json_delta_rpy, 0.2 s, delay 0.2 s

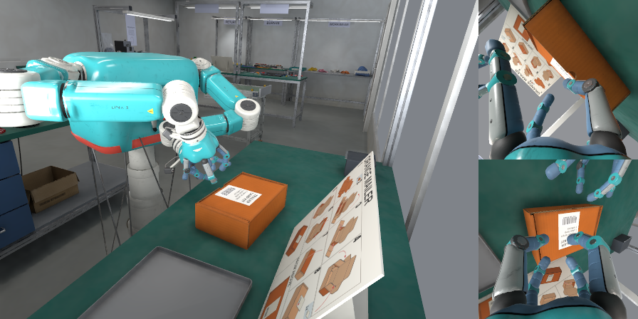R 494 -134 181, -5 50 -87, 64 68 36, 41, tips 0 -28 123, 27 0 123, 0 27 123, -28 0 123. L 400 -36 116, 93 -8 -35, -35 -5 -93, 24, tips 0 19 123, 91 0 113, 0 -18 123, -96 0 109. Base. Camera 929 -616 475, -55 75 -37, 80 60 5

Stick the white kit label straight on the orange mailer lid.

{"right": {"position": {"x": -0.2, "y": 0.0, "z": 0.1}}, "left": {"position": {"x": -0.2, "y": 0.0, "z": 0.1}}, "base": {"forward": -24.8, "left": 0.0, "turn_left": 0.0}}
